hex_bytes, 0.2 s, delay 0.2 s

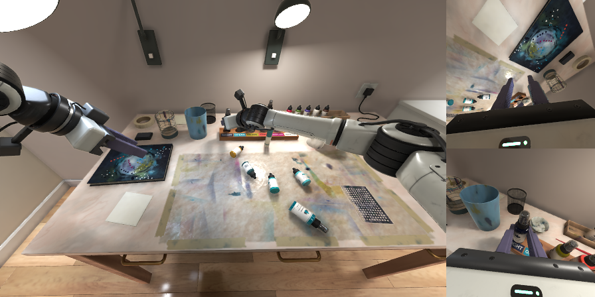R 20 370 597, -33 55 77, 91 -2 40, 32. L -251 287 320, 23 85 48, -76 -15 63, 40. Base. Head -2 42. Camera 459, 0 67 74, 100 0 0

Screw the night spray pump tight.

81481384C800800800CE2800800800800800800AF2800800800800800
